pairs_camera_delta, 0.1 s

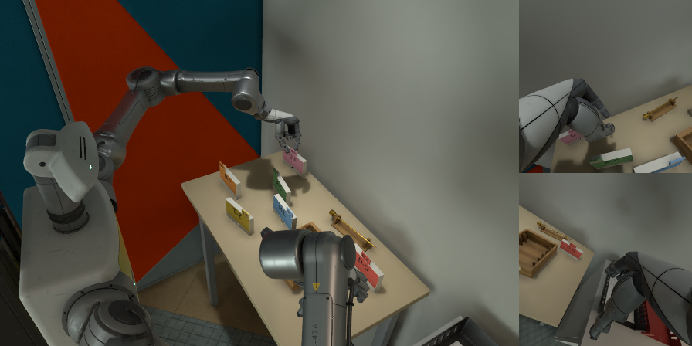R 137 252 810, -1 78 63, 92 -24 31, 104, tips 9 -10 133, 25 112 135, 7 113 135, -11 113 131. L 104 -83 1305, 22 90 38, -87 36 -34, 5, tips 16 -35 134, 17 -66 136, 7 -47 80, -11 -44 71. Base. Camera 995, 1 -78 -63

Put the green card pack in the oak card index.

R: position x=+0 y=+0 z=+0 | L: position x=-26 y=+2 z=+42 rotation rx=+11.2 ry=-0.9 rz=+9.6 grip=+1 thumb thumb_x=+0 thumb_y=+0 thumb_z=+0 index index_x=+0 index_y=+1 index_z=+0 middle middle_x=+0 middle_y=+0 middle_z=+0 ring ring_x=+0 ring_y=+0 ring_z=+0 | base forward=+0 left=+0 turn_left=+0.0
